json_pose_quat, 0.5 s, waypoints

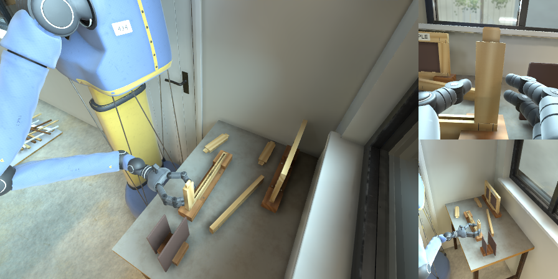R 570 -218 134, 99 14 0, 14 -99 0, 56, tips 0 -40 176, 15 38 178, -15 38 178. Base. Camera 922 -526 929, -42 55 -72, 78 62 2
{"arm": {"position": [0.570, -0.218, 0.134], "rotation": [0.051, -0.704, -0.049, -0.706], "gripper": 0.056, "thumb": [0.000, -0.040, 0.176], "index": [0.015, 0.038, 0.178], "middle": [-0.015, 0.038, 0.178]}, "base": [0.000, 0.000, 0.000]}

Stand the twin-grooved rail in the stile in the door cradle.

{"arm": {"position": [0.521, -0.203, 0.152], "rotation": [-0.091, -0.676, -0.280, -0.675], "gripper": 0.058, "index": [0.015, 0.040, 0.178], "middle": [-0.015, 0.039, 0.178]}, "base": [0.000, 0.000, 0.001]}
